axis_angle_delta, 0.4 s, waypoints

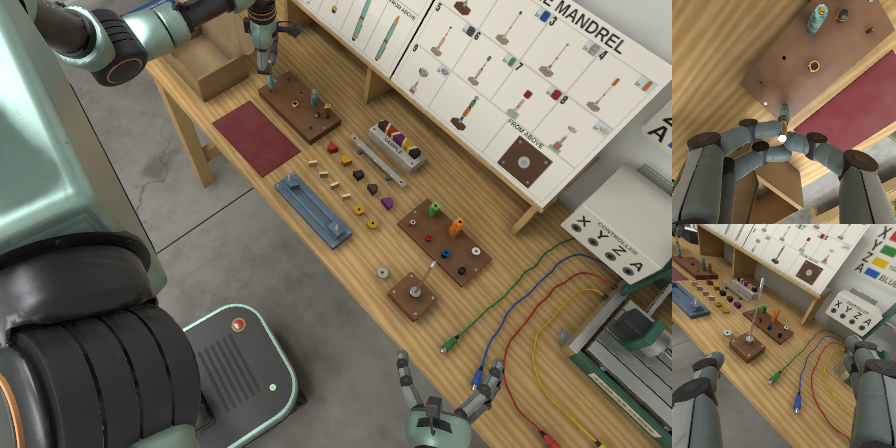R 408 -351 194, 75 55 -36, 66 -65 39, 126, tips 0 -75 146, 12 74 147, -12 74 147. L 504 428 108, 0 4 -100, -62 -78 -3, 0, tips 0 8 130, 12 -10 132, -12 1 128. Base. Camera 170 -336 927, 27 35 -90, 84 -54 4

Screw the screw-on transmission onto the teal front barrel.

right position: 0.0 0.0 0.0
left position: 0.4 0.2 -0.2; rotation: -0.01 0.04 -1.00 43.3; thumb: 0.0 -1.2 -0.7; index: 0.0 1.9 -1.3; middle: 0.0 0.5 -0.4
base: 0.0 0.0 0.0
